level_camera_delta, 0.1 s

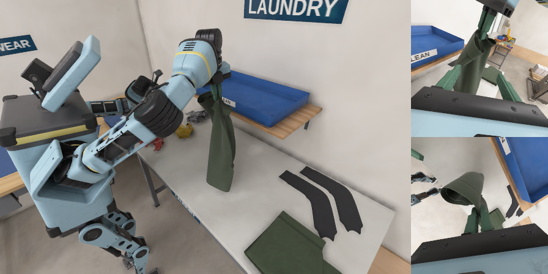R 28 339 721, 12 99 10, 93 -14 33, 7. L -120 382 774, 88 23 -40, -42 0 -91, 81. Base. Camera 860, -3 59 80, 100 6 0

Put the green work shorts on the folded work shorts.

R498499501500501500498 L507496495499497498500 B500500500
